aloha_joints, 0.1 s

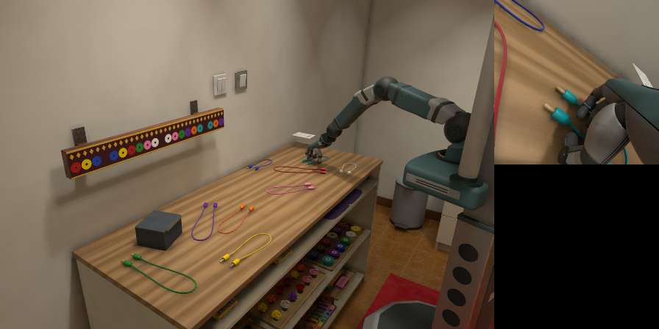R joints 2 69 69 5 0, 771 -14 804, 1 0 -100, 100 -4 1, 16, tips 17 25 107, 17 68 108, 6 43 74. Torso joints 673. Base. Camera -524 1283 1506, 77 -52 -37, -56 -83 0
[0.040, 1.196, 1.209, 0.079, -0.002, 0.16, 0.017, 0.025, 0.107, 0.017, 0.068, 0.108, 0.006, 0.043, 0.074, 0.673, 0.000, 0.000, 0.000]

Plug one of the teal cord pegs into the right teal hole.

[0.042, 1.202, 1.204, 0.078, -0.003, 0.16, 0.016, 0.025, 0.106, 0.017, 0.068, 0.108, 0.006, 0.043, 0.074, 0.673, 0.000, 0.000, 0.000]
